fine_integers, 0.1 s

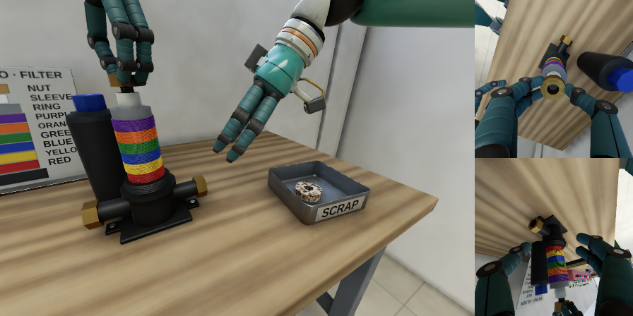R 470 -69 159, 7 57 -82, -96 26 10, 70, tips 0 -44 146, 12 43 147, -12 43 146. L 507 78 258, -1 0 -100, 73 68 0, 29, tips 0 23 145, 12 -22 146, -12 -23 146. Base. Head -12 24. Camera 198 -20 252, 89 -20 -41, -21 -98 0
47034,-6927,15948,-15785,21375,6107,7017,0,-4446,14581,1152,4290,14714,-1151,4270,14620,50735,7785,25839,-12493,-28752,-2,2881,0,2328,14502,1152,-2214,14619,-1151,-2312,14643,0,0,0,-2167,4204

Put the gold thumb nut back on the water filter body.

47060,-6937,16005,-15782,21372,6099,7092,0,-4503,14577,1151,4320,14714,-1151,4304,14621,50715,7690,25739,-18861,-25043,-27,1397,0,662,13931,1151,-977,14245,-1151,-822,14169,-2,5,1,-2172,4200
